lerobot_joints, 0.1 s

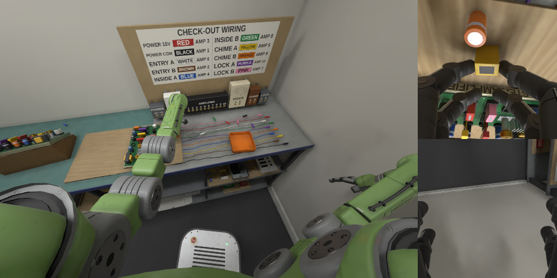R joints 56 -15 87 44 66 -154 -2, 319 -543 126, 0 0 -100, 98 20 0, 126, tips 18 -74 147, 18 74 147, -18 74 147, -18 -74 147. L joints 1 44 24 25 21 -125 62, 633 305 50, -16 38 -91, -92 -38 0, 22, tips 19 18 148, 18 -20 148, -18 -14 147, -18 14 147. Torso joints 736. Base. Camera 109 5 716, 61 5 -79, 9 -100 0
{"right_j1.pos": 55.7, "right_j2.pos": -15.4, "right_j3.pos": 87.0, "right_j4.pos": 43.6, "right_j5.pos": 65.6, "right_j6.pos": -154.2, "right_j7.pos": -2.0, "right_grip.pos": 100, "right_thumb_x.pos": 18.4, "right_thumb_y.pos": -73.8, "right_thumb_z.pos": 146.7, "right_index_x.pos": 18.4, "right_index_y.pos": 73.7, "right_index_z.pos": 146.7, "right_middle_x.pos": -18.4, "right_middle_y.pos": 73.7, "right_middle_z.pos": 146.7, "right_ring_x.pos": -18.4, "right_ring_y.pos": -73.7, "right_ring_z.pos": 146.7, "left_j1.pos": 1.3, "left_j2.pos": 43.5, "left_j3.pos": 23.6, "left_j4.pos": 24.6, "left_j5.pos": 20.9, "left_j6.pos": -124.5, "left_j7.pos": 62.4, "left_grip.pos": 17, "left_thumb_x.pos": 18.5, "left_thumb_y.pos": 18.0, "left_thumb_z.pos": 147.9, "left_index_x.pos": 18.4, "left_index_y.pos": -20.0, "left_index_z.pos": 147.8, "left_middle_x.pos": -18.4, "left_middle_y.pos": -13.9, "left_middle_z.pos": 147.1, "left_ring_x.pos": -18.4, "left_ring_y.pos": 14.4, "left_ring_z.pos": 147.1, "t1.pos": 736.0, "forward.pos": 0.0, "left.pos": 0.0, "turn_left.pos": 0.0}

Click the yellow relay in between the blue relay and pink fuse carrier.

{"right_j1.pos": 55.6, "right_j2.pos": -15.4, "right_j3.pos": 87.0, "right_j4.pos": 43.6, "right_j5.pos": 65.6, "right_j6.pos": -154.2, "right_j7.pos": -1.9, "right_grip.pos": 100, "right_thumb_x.pos": 18.4, "right_thumb_y.pos": -73.8, "right_thumb_z.pos": 146.7, "right_index_x.pos": 18.4, "right_index_y.pos": 73.6, "right_index_z.pos": 146.7, "right_middle_x.pos": -18.4, "right_middle_y.pos": 73.6, "right_middle_z.pos": 146.7, "right_ring_x.pos": -18.4, "right_ring_y.pos": -73.6, "right_ring_z.pos": 146.7, "left_j1.pos": 1.3, "left_j2.pos": 43.3, "left_j3.pos": 23.7, "left_j4.pos": 24.6, "left_j5.pos": 20.9, "left_j6.pos": -124.5, "left_j7.pos": 62.4, "left_grip.pos": 6, "left_thumb_x.pos": 18.5, "left_thumb_y.pos": 10.0, "left_thumb_z.pos": 144.9, "left_index_x.pos": 18.4, "left_index_y.pos": -11.0, "left_index_z.pos": 144.8, "left_middle_x.pos": -18.4, "left_middle_y.pos": -5.9, "left_middle_z.pos": 144.2, "left_ring_x.pos": -18.4, "left_ring_y.pos": 8.4, "left_ring_z.pos": 144.1, "t1.pos": 735.9, "forward.pos": 0.0, "left.pos": 0.1, "turn_left.pos": 0.0}
